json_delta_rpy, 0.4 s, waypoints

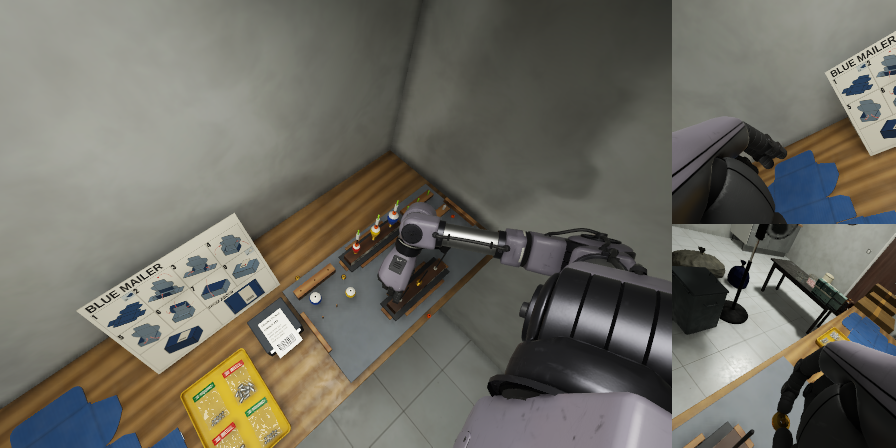R 214 -367 171, -8 -3 -100, -8 100 -2, 4, tips 15 32 108, 22 59 109, 5 43 69, -11 40 62, -27 38 56. L 450 340 395, 0 0 -100, -100 0 0, 96, tips 15 12 123, 26 -105 124, 5 -106 125, -16 -106 122, -40 -102 103. Base. Head -54 60. Camera 199 -54 987, 29 -40 -87, -81 -58 0

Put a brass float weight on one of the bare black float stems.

{"right": {"position": {"x": -3.1, "y": -15.7, "z": 5.2}, "rotation": {"roll": 0.0, "pitch": 0.0, "yaw": -7.0}, "grip": 0.02, "thumb": {"thumb_x": 0.4, "thumb_y": 1.8, "thumb_z": -0.5}, "index": {"index_x": 0.3, "index_y": -0.8, "index_z": -0.3}, "middle": {"middle_x": 0.0, "middle_y": 0.0, "middle_z": 0.6}, "ring": {"ring_x": 0.0, "ring_y": 0.0, "ring_z": -0.1}, "little": {"little_x": 0.0, "little_y": 0.0, "little_z": -0.1}}, "left": {"position": {"x": -0.1, "y": -0.1, "z": 0.2}, "rotation": {"roll": 0.1, "pitch": 0.0, "yaw": 0.0}, "thumb": {"thumb_x": 0.0, "thumb_y": -0.1, "thumb_z": 0.0}, "index": {"index_x": 0.0, "index_y": 0.1, "index_z": 0.0}, "middle": {"middle_x": 0.0, "middle_y": 0.1, "middle_z": 0.0}}, "base": {"forward": 0.1, "left": 0.2, "turn_left": 0.0}}
